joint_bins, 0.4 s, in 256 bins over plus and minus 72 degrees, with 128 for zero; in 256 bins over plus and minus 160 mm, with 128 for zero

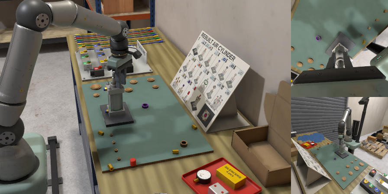R joints -10 18 22 100 -7 64 79, 470 222 1037, 0 0 -100, -71 -70 1, 24. Torso joints 487. Base. Camera 244 -1004 1667, 23 84 -49, 96 -26 -1

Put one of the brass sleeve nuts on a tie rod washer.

122 115 126 140 113 126 142 55 128 128 128 128
